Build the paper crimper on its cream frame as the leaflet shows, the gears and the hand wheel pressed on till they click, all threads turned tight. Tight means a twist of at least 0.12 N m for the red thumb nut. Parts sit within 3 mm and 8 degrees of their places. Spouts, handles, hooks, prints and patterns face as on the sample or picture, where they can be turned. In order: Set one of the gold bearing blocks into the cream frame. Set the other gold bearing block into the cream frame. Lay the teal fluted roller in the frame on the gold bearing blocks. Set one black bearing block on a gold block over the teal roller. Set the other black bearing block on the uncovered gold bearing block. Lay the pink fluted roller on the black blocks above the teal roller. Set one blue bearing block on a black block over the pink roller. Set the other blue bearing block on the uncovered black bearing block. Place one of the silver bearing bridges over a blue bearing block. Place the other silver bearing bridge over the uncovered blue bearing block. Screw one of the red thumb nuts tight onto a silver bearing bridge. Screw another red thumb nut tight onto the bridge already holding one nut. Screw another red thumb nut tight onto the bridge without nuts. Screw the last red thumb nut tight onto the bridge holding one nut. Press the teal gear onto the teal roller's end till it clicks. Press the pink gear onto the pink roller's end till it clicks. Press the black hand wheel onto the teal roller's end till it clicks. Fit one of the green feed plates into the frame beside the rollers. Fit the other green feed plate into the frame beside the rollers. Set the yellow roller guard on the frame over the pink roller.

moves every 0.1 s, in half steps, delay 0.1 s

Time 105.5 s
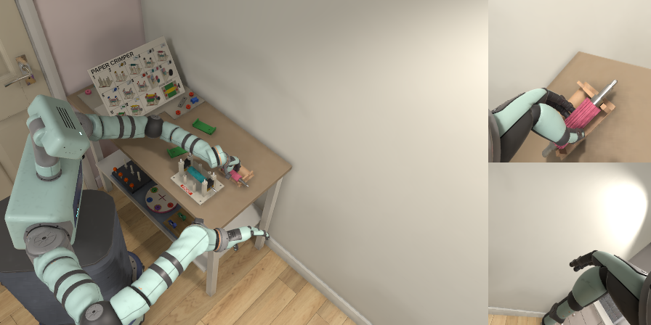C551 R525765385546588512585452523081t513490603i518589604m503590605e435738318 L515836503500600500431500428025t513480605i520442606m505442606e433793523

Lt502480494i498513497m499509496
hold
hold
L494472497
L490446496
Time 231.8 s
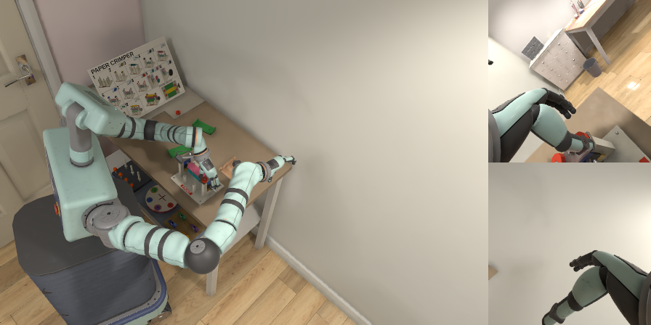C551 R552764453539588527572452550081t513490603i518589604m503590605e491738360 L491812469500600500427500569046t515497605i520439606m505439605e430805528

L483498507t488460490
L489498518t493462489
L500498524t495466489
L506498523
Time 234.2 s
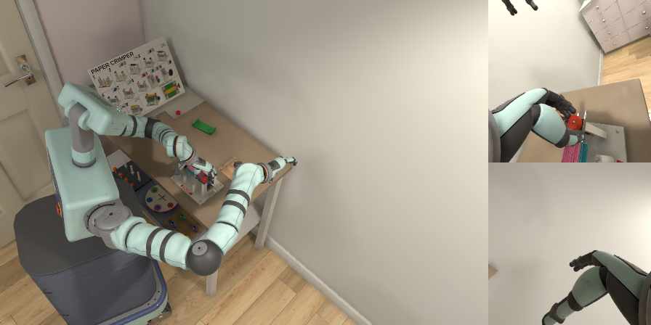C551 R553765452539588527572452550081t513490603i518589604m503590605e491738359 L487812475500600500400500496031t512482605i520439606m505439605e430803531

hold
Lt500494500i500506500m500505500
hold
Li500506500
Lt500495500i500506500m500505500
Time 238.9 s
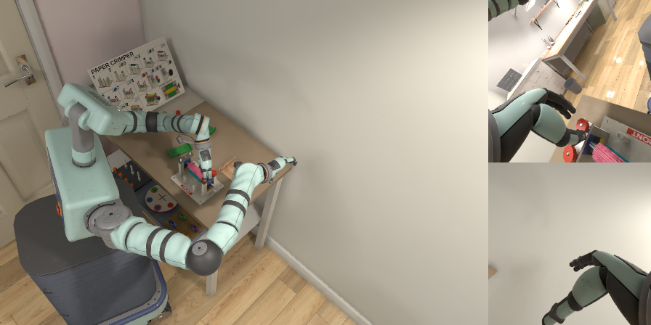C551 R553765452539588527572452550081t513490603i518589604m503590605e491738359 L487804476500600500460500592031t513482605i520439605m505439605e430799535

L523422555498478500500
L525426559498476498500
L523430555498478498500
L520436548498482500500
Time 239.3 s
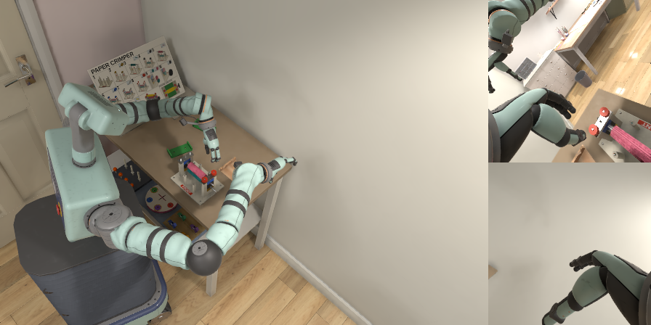C551 R553765452539588527572452550081t513490603i518589604m503590605e491738359 L493788488501600499445501584031t513482605i520439605m505439605e432787541

L516446539500484498500
L511458528500488498500
L505474517
hold
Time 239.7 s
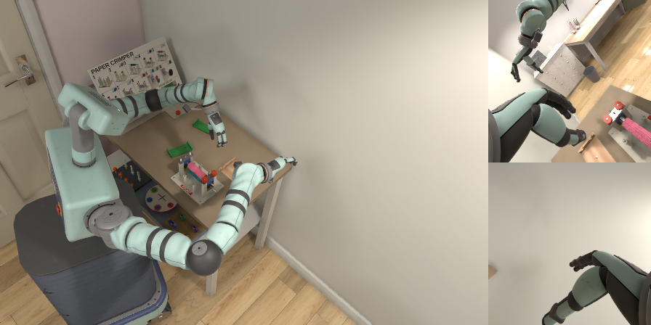C551 R553765452539588527572452550081t513490603i518589604m503590605e491738359 L497778495501600498437502577031t513482605i520439605m505439605e432777544

hold
hold
B501501504
B503505516
B505510533
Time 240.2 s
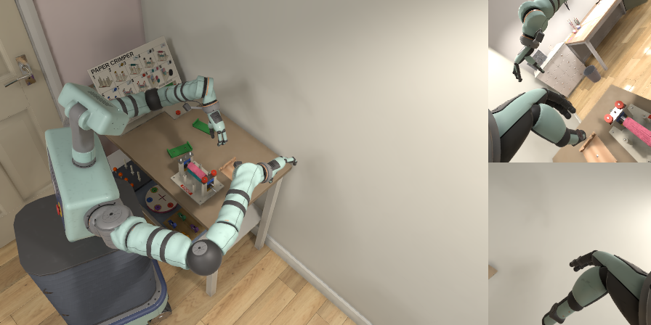C551 R553765454539588528572452551081t513490603i518589604m503590605e493738363 L496777497501600499436502577031t513482605i520439605m505439605e430776547

B507514548
B508517559
B509519564
B510519563
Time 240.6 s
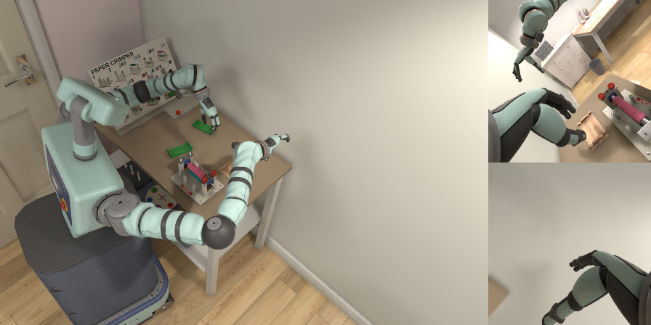C551 R549765483535588533564452560081t513490603i518589604m503590605e501738383 L487777518501600498426502568031t513482605i520439605m505439605e416777557

B509517557
B507514546
B504510532
B502505515
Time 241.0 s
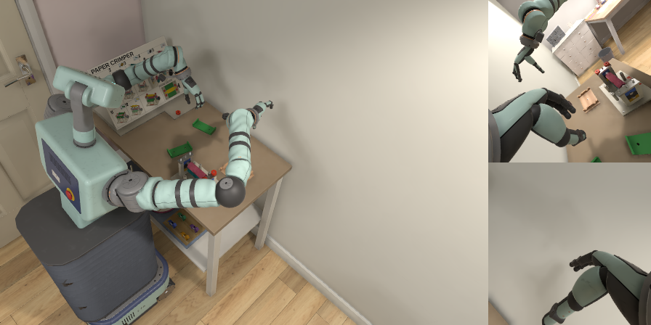C551 R536765523528588538552452571081t513490603i518589604m503590605e508738415 L469777546502600499415502553031t513482605i520439605m505439605e391776571

hold
hold
hold
hold
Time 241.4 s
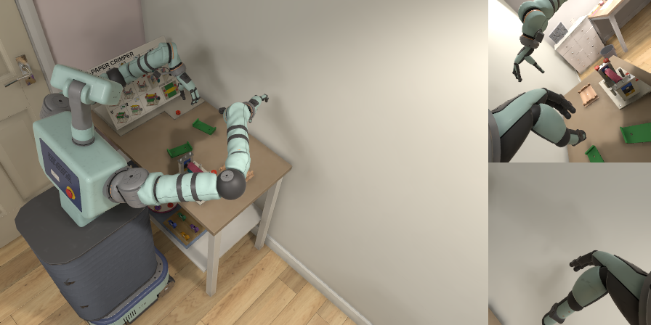C551 R535765525528588539551452571081t513490603i518589604m503590605e508738417 L467777547502600499414502552031t513482605i520439605m505439605e390777571

hold
hold
hold
hold
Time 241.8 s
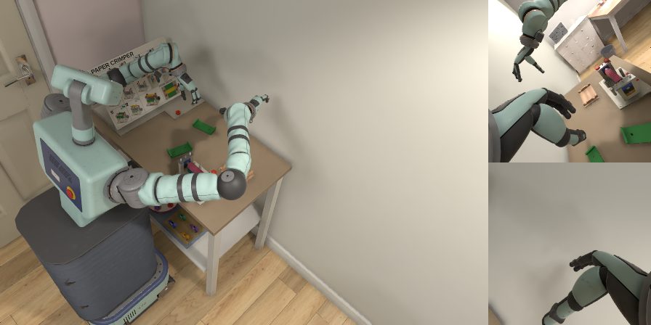C551 R535765526528588539551452572081t513490603i518589604m503590605e508738417 L467777547502600499414502552031t513482605i520439605m505439605e390776571

hold
L493468503
L488436508
L478420521500498500500
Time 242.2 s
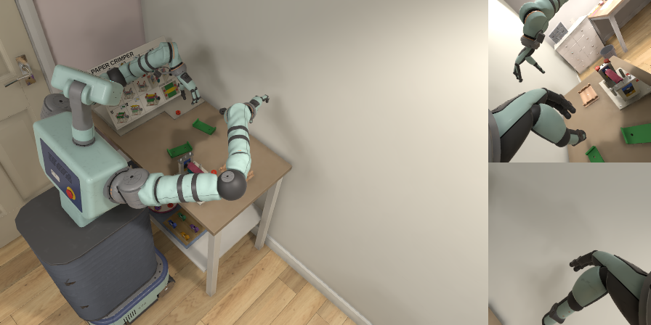C551 R535765525528588539551452572081t513490603i518589604m503590605e508738417 L467773548502600499414502552031t513482605i520439605m505439605e390771572

L466416535500494500500
L451422551500488500500
L439436561500482500500e452462522
L434450568500478500500e446474521
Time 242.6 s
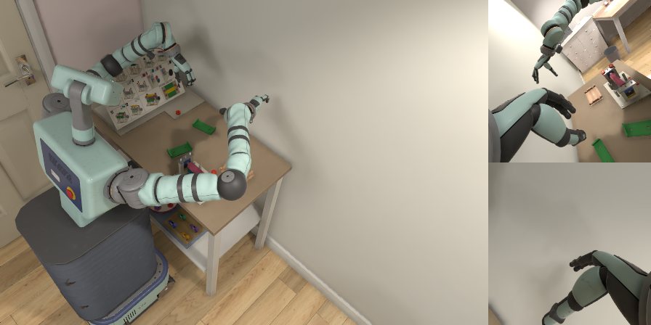C551 R535765525528588539551452572081t513490603i518589604m503590605e508738416 L460758555502600499412502547031t513482605i520439605m505439605e385761575

L431462574500476500500e437476522
L428472575502476500500e434484519
L427480573502474500500e437492516
L427484573500472500500
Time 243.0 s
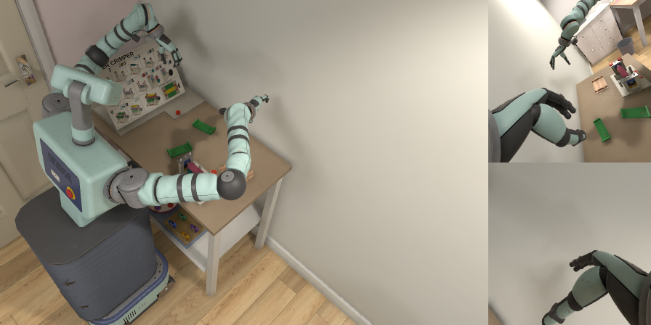C551 R535765526528588539551452572081t513490603i518589604m503590605e508738417 L444749573502600500404502529031t513482605i520439605m505439605e367756581

L429490573500472502500
L429494573500472502500
L431498574502472502500
L431502572502472500500e449504502
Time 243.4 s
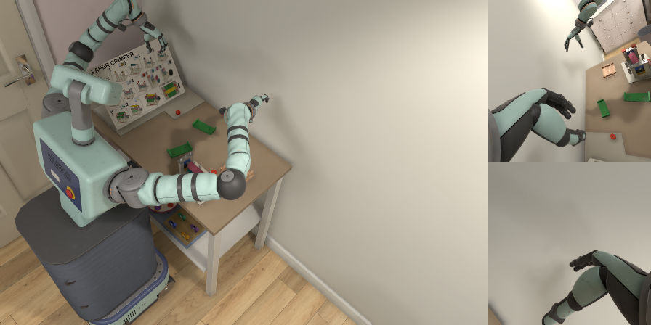C551 R535765526528588539551452572081t513490603i518589604m503590605e508738417 L428747590502600499400502507031t513482605i520439605m505439605e351754582

L433506572500470500500e452512498
L435510572500470502500e460506497
L433510572502470502500e460506495
L435518570502468502500
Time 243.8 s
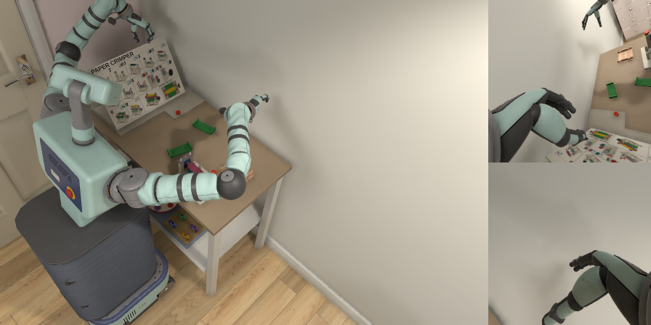C551 R535764526528588539551452572081t513490603i518589604m503590605e508738417 L415749605502600499401502487031t513482605i520439605m505439605e343755582

L439522571502468500500
L441528571502470500500
L443532572500470502500
L448538568500468502500
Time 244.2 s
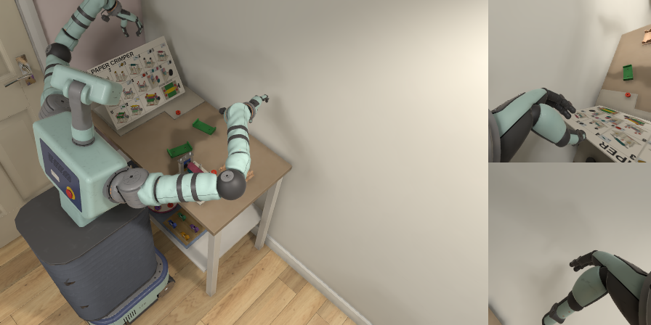C551 R535765526528588539551452572081t513490603i518589604m503590605e508738417 L401755621501600500407501464031t513482605i520439605m505439605e334758580

L450546567502468500500
L455554563502470500500
L459562560502470500500e494536499
L464572555502470502500
